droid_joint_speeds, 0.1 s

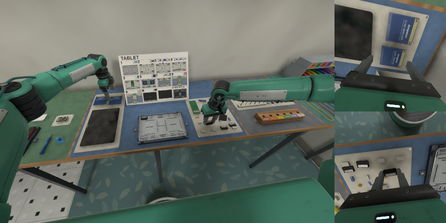R joints 101 56 -119 115 -94 70 -126, 510 -296 37, 0 -1 -100, -6 100 -1, 37. L joints 88 21 -99 44 96 -82 -68, 796 257 65, -1 0 -100, 100 -1 -1, 98. Torso joints 591. Base. Camera 131 -12 573, 67 -9 -74, -14 -99 0

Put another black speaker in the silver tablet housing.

[-0.02, -0.59, 0.13, -0.32, 0.17, 0.17, 0.34, 0.68, 0.01, 0.00, 0.00, 0.01, 0.00, 0.00, 0.01, 0.11, -0.003, 0.000, 0.000, 0.00]
